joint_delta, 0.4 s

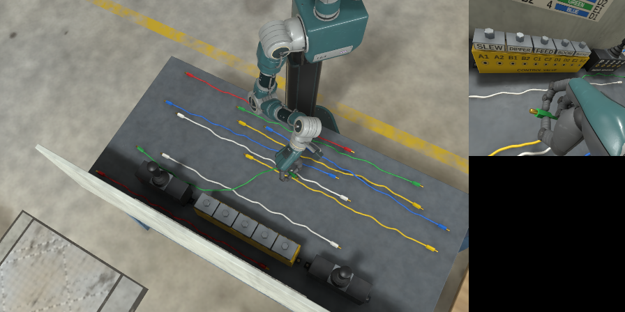R joints 0 11 -13 133 -25 -115 84, 408 -208 144, 25 13 -96, 21 -98 -8, 1, tips 17 34 107, 25 56 108, 7 43 68, -10 41 61, -22 40 55. Torso joints 782. Base. Camera 957 -414 1760, -39 1 -92, 24 97 -9

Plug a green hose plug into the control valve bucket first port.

R403444660560456508489499t503515492i497486491m500501498r499500498l501500499 B500500500
